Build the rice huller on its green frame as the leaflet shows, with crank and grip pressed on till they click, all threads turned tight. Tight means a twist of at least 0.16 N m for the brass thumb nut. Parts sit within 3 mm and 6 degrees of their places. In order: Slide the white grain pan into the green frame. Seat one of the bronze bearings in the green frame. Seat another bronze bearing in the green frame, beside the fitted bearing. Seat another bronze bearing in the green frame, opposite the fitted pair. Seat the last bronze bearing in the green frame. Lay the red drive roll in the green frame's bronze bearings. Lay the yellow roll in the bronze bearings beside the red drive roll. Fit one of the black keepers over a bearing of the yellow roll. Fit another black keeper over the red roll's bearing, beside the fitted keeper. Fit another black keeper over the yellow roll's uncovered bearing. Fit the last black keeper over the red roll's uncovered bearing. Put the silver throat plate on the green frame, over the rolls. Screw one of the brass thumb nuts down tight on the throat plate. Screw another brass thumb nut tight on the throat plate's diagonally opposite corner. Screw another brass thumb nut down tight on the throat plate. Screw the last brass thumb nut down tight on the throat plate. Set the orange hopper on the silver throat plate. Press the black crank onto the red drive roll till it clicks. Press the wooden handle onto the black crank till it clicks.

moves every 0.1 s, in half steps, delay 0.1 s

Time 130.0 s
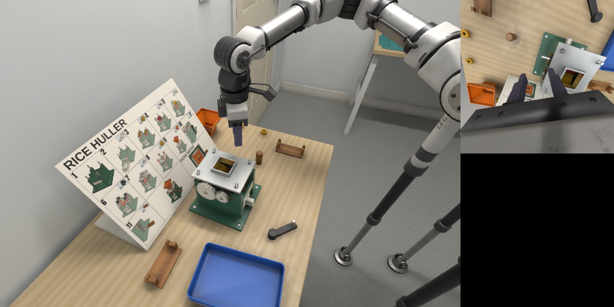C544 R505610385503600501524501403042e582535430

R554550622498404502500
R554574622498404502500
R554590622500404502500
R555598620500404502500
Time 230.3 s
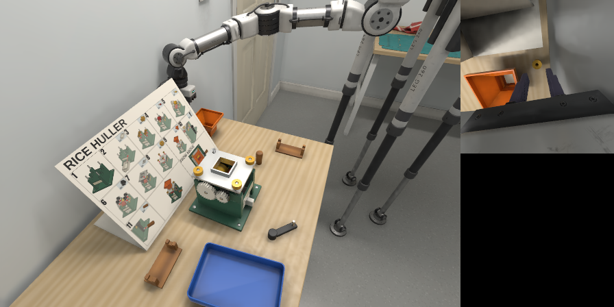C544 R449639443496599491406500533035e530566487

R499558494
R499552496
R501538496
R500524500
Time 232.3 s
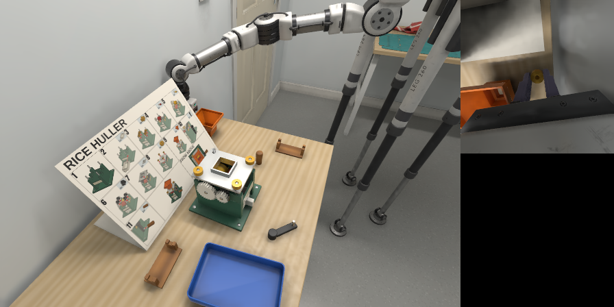C544 R449643443496599490405499533025e531567488

R517414509500486498500
R532420502500468498500e509466538
R547422497500450500500e513466547
R562426493500436500500
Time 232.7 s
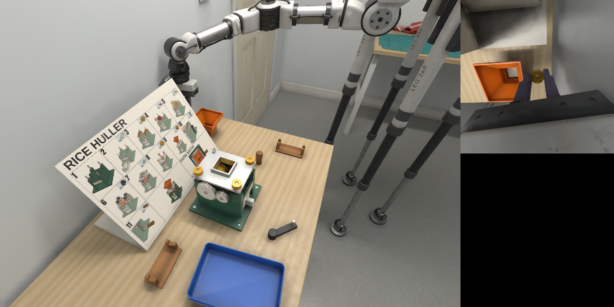C544 R454628443498599490402500517025e533559496

R569428491500426500500
R568440484500418500500
R561452481500412498500
R548470472500408498500
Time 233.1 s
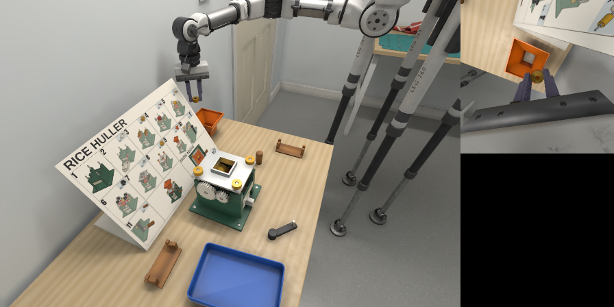C544 R469613440504600491410499457025e536552503

R538482469500406498500
R531492463500406500500
R529496463498404500500
R527498462498402500500
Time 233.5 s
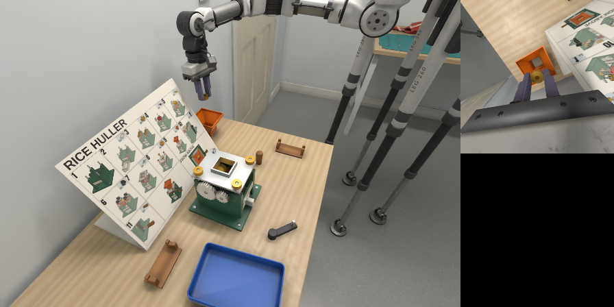C544 R475610434509600495449500414025e534551499

R525500464500402500500
R525498462500402500500
R523498464500404500500
R522498461500404500500
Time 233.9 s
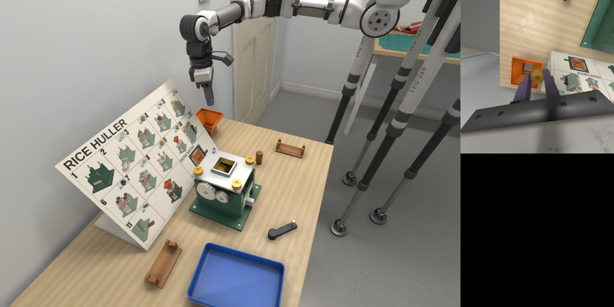C544 R480610427510599502517500401025e532551493

R520498461500402500500
R512498459498402500500
R506498456498402500500
R502500456500402500500
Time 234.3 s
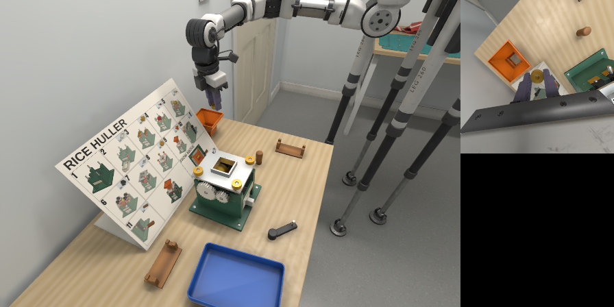C544 R484610417506599508582500442025e530550487

R501500453500402502500
R501500453498404500500
R499500453498404500500
R499500453500402500500
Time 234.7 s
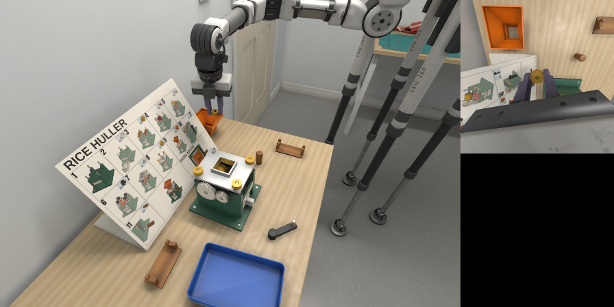C544 R484610407500599510600500508025e529550479

R499500451500402502500
R499500451500402500500
R499500451498402500500
R499500453500402500500
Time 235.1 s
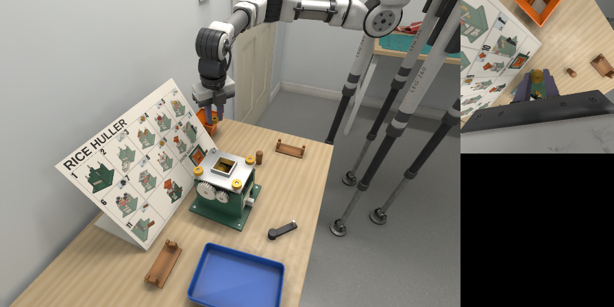C544 R483610397493599508571500571025e528550473

R499500451500402500500
R499500449500402500500
R501500449500402500500
R501500451500402500500
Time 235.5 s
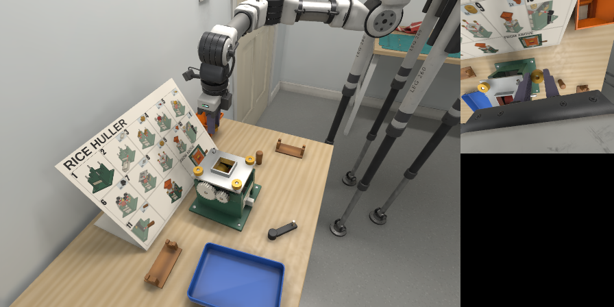C544 R483610387490599502509499600025e528551467

R501500451500404500500
R500500455500414500500
R503500462500426500500
R503498474500446500500
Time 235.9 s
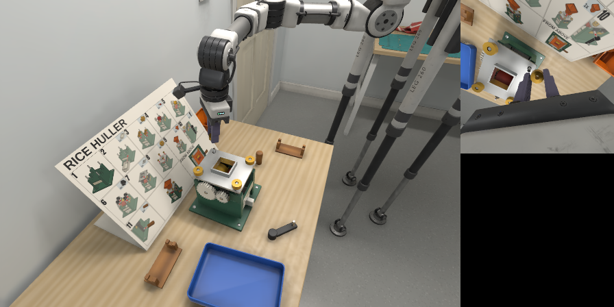C544 R483610378491600496449499586025e528552461

R501498484500466500500
R500500492498484500500
hold
R500500500500500500500
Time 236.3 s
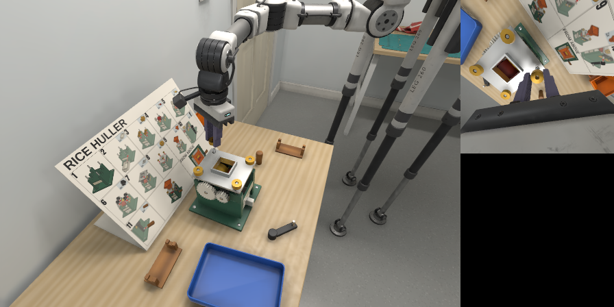C544 R483610376492599494436499577025e528552460

hold
hold
hold
hold
R500504502500496500500
